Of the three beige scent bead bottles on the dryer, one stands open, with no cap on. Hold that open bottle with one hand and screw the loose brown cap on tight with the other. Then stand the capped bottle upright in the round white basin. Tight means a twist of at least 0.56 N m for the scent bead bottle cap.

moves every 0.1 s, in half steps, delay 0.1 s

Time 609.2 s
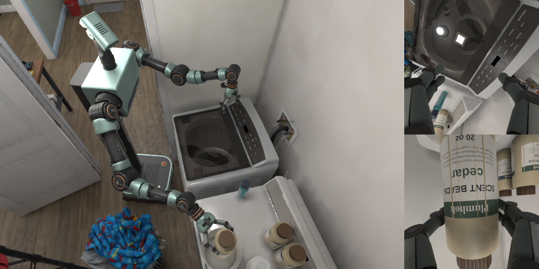C555 R526766296571534438566499575082t500449645i512549647m488547646e410752361 L543758484503599489579504561099t500559645i512442647m488442646e468724513

hold
R497508503
R497522503 L497496503
R497542503
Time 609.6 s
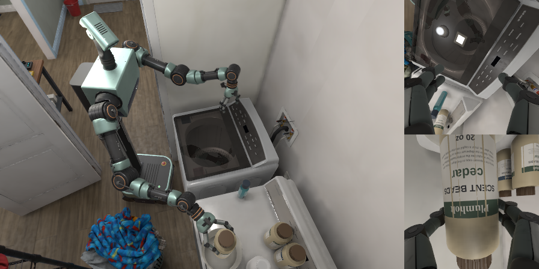C555 R526768296571534438566499575082t500449645i512549647m488547646e410753362 L543758484503599489579504561099t500559645i512442647m488442646e468724513

R498556501
R498572501
R499578502
R499572502
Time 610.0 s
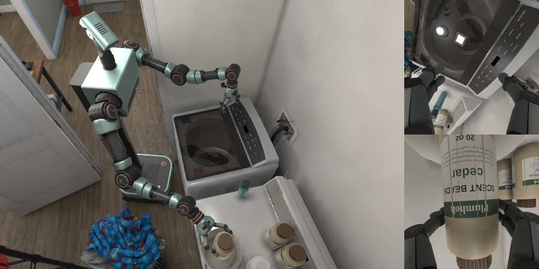C555 R526783295571534438566499575082t500449645i512549647m488547646e413757367 L543758484503599489579504561099t500559645i512442647m488442646e468723513

R499556502499500498500
R497538503
R497522503
R497508505 L495498504
